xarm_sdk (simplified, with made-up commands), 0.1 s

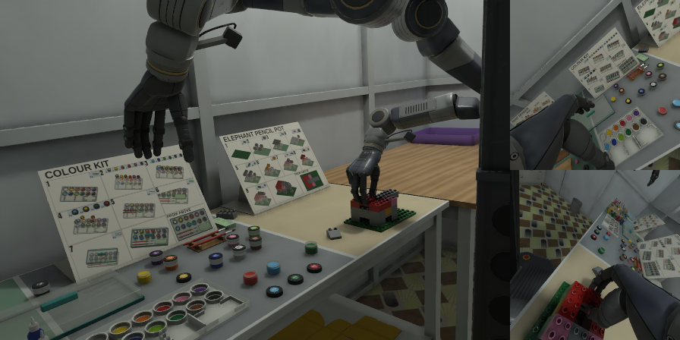R 222 -219 81, -1 1 -100, 31 95 1, 26, tips 14 27 124, 24 68 125, 6 68 125, -10 43 56, -22 42 51. L 362 400 330, 0 0 -100, -95 30 0, 96, tips 15 12 123, 21 -106 124, 4 -106 125, -13 -107 122, -28 -104 102. Base. Camera -95 856 422, 53 -82 -21, -85 -52 -9
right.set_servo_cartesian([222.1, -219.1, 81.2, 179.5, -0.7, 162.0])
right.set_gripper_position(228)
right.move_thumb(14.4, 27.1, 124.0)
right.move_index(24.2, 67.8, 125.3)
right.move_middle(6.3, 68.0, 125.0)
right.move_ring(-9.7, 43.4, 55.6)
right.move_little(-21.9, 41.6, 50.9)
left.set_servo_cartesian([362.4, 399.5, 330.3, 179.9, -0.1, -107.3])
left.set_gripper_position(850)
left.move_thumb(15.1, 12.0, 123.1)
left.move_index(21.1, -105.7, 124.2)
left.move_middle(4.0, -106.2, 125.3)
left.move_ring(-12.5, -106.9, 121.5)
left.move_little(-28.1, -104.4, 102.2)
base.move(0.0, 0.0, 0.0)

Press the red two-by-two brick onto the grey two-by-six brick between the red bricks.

right.set_servo_cartesian([221.7, -219.1, 76.8, 179.5, -0.7, 162.0])
right.set_gripper_position(95)
right.move_thumb(17.5, 53.0, 114.9)
right.move_index(21.8, 54.9, 121.3)
right.move_middle(5.4, 56.0, 120.9)
right.move_ring(-9.8, 43.7, 55.4)
right.move_little(-21.4, 41.1, 51.2)
left.set_servo_cartesian([362.4, 399.5, 330.4, 179.9, -0.1, -107.3])
left.move_thumb(15.0, 12.0, 123.1)
base.move(0.1, 0.1, 0.0)
